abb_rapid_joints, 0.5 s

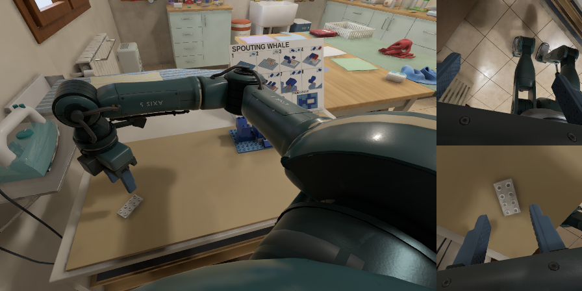R joints 81 31 -79 102 -97 98 -34, 444 -98 936, 0 -1 -100, -97 -25 0, 47. L joints -6 121 33 125 -50 91 -133, 301 282 1125, 0 0 -100, 0 -100 0, 110. Torso joints 374. Base. Head -45 43. Camera 88 -59 1308, 52 -52 -68, -71 -71 0
T_ROB_R: MoveAbsJ [80.6,30.6,-79.3,101.9,-97.1,97.8,-34.3], vmax, fine, tool0;
T_ROB_R: g_MoveTo 47.5;
T_ROB_L: MoveAbsJ [-5.7,121.0,33.3,125.4,-50.2,91.0,-133.4], vmax, fine, tool0;
T_ROB_L: g_MoveTo 110.0;
Set_torso [373.7];
Set_base [0.0,0.0,0.0];
Set_head [-45.1,42.6];

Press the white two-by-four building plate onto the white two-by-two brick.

T_ROB_R: MoveAbsJ [78.1,28.3,-81.5,99.7,-100.2,94.8,-37.5], vmax, fine, tool0;
T_ROB_L: MoveAbsJ [-5.7,121.0,33.3,125.3,-50.2,91.0,-133.4], vmax, fine, tool0;
